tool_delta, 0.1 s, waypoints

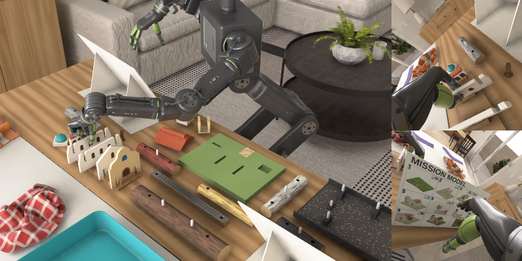R -191 778 1710, -1 100 1, -96 -1 -28, 96, tips 15 -12 123, 21 106 124, 4 106 125, -13 107 122, -28 104 102. L -379 956 1314, 0 100 0, 73 0 -69, 3, tips 15 -33 124, 24 -51 126, 6 -53 124, -10 -40 63, -21 -39 57. Base. Camera 1789, 0 57 82, 100 0 0

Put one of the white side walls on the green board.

R500500500500501500500 L499501485500500500497t502486496i499504498m500503499r500500496l501499497 B500500500
